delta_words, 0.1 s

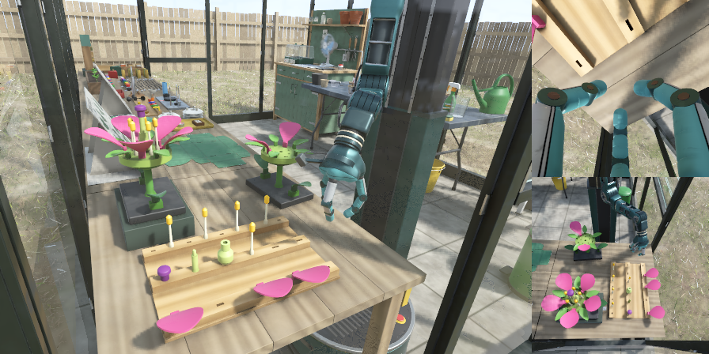R 180 377 660, 0 100 1, 60 -1 80, 38, tips 0 -28 153, 23 14 153, -23 13 153. Base. Camera 509, 2 41 91, 100 -4 0

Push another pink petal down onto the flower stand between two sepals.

R right 9 down 8 near 19 ccw 5 open 1t500500499i500500500m500500500
